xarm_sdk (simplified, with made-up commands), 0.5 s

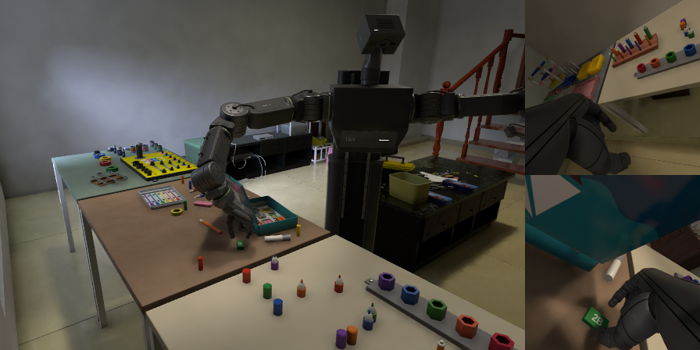R 489 -407 39, 2 -8 -100, -22 97 -8, 18, tips 13 18 105, 13 61 105, 6 36 62, -8 34 55, -18 33 50. L 550 330 217, 1 0 -100, -98 18 -1, 19, tips 12 -17 104, 13 -61 105, 5 -37 62, -8 -34 55, -18 -32 50. Base. Camera 1383 -252 517, -95 -10 -31, -10 99 0
right.set_servo_cartesian([488.7, -406.7, 39.0, -175.5, 0.1, -167.0])
right.set_gripper_position(190)
right.move_thumb(12.8, 18.0, 104.5)
right.move_index(12.6, 60.8, 105.4)
right.move_middle(5.6, 36.3, 62.5)
right.move_ring(-8.1, 34.2, 55.4)
right.move_little(-17.9, 32.8, 50.2)
left.set_servo_cartesian([549.9, 329.5, 217.1, -179.5, 0.3, -100.1])
left.set_gripper_position(201)
left.move_thumb(12.2, -17.4, 104.2)
left.move_index(12.9, -61.4, 105.1)
left.move_middle(5.3, -36.8, 62.4)
left.move_ring(-8.0, -34.0, 55.3)
left.move_little(-17.7, -32.3, 49.7)
base.move(0.0, 0.0, 0.0)

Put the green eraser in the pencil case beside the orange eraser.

right.set_servo_cartesian([487.5, -406.4, 13.2, -175.5, 0.0, -167.0])
right.set_gripper_position(187)
right.move_thumb(13.0, 18.2, 104.5)
right.move_index(12.6, 60.7, 105.4)
right.move_middle(5.6, 36.4, 62.7)
right.move_ring(-8.2, 34.3, 55.3)
right.move_little(-17.8, 32.9, 50.4)
left.set_servo_cartesian([550.0, 329.5, 217.0, -179.5, 0.3, -100.1])
left.set_gripper_position(204)
left.move_thumb(12.4, -17.8, 104.3)
left.move_index(12.8, -61.2, 105.1)
left.move_middle(5.3, -37.0, 61.9)
left.move_ring(-8.0, -34.0, 55.1)
left.move_little(-17.2, -32.4, 49.2)
